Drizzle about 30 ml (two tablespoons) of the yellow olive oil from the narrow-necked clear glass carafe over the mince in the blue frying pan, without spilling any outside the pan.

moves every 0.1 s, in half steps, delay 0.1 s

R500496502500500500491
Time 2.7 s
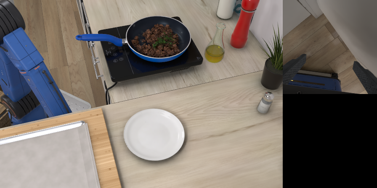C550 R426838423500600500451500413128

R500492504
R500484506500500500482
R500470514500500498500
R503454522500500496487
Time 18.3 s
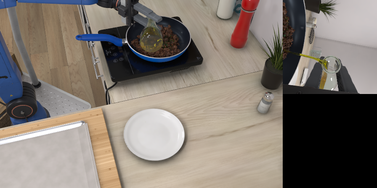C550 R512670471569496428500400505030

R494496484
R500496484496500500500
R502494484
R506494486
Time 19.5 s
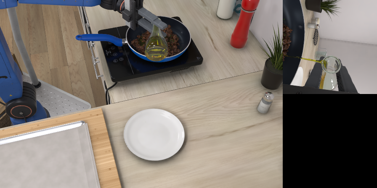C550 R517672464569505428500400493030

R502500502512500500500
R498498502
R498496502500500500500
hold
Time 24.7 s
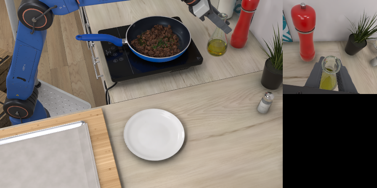C550 R577684482573568494498493400030

R494546502508500502500
R494530502
R496518500
R496506500
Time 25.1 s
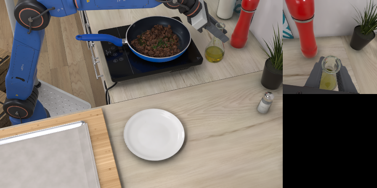C550 R577693482573568498499499400030

hold
hold
hold
hold
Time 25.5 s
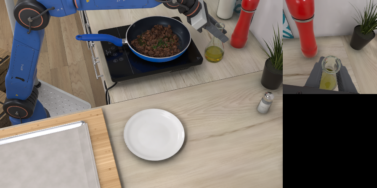C550 R576693482573568498499499400030

hold
R498506500500500500530
R500508500502500500500
hold
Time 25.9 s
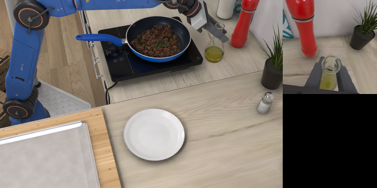C550 R576693482574568499499499400030

R500508500
R496496500500500500524
R492492500
R488490500
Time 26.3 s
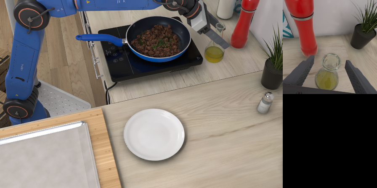C550 R577695482573568499499500400084

R474484501
R460478501
R442468501
R428464502
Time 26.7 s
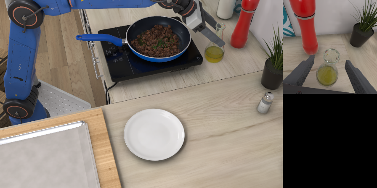C550 R571692482573568499499500400084

R420456502
R418458500
R426464500
R436468502
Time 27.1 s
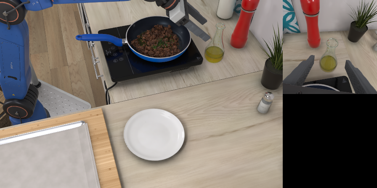C550 R555685482574568499499500400084

R454476503
R470482503
R484490500
hold
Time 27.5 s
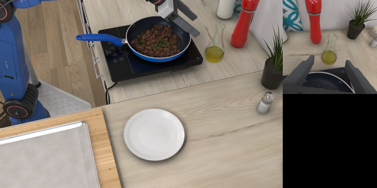C550 R547681482573568499499500400084

hold
hold
hold
hold
